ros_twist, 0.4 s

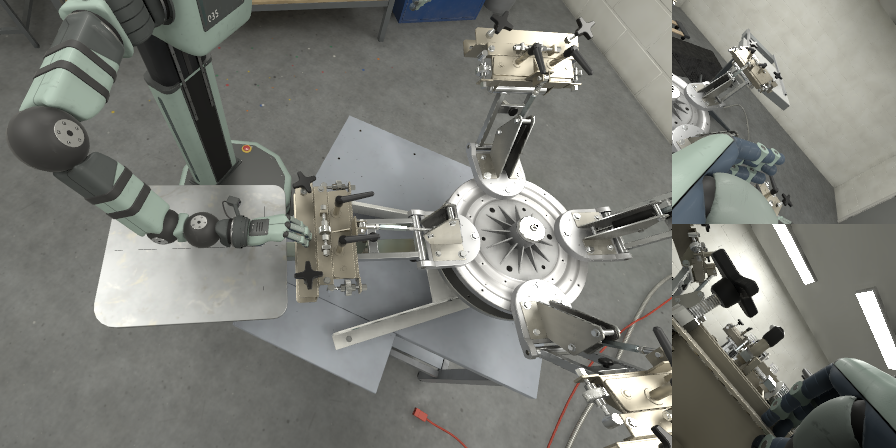R 558 -310 64, 69 41 -60, 51 32 80, 7, tips 13 25 105, 18 43 105, 3 45 105, -11 42 103. L 497 58 403, -25 -97 6, -92 25 29, 81, tips 13 10 103, 18 -89 104, 3 -89 105, -11 -90 102. Camera 686 -550 723, -12 41 -90, 85 51 12

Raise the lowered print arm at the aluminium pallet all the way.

right_twist: {linear: {x: 0.010, y: 0.005, z: 0.072}, angular: {x: 0.01, y: 0.03, z: 0.00}}
right_gripper: {position: 0.000}
right_thumb: {thumb_x: 0.006, thumb_y: 0.036, thumb_z: -0.024}
right_index: {index_x: -0.003, index_y: -0.020, index_z: -0.011}
right_middle: {middle_x: 0.000, middle_y: -0.009, middle_z: -0.003}
right_ring: {ring_x: 0.004, ring_y: -0.011, ring_z: -0.008}
left_twist: {linear: {x: 0.001, y: -0.002, z: 0.000}, angular: {x: 0.00, y: 0.00, z: 0.00}}
left_gripper: {position: 0.081}
left_thumb: {thumb_x: 0.000, thumb_y: 0.000, thumb_z: 0.000}
left_index: {index_x: 0.000, index_y: 0.000, index_z: 0.000}
left_middle: {middle_x: 0.000, middle_y: 0.000, middle_z: 0.000}
left_ring: {ring_x: 0.000, ring_y: 0.000, ring_z: 0.000}
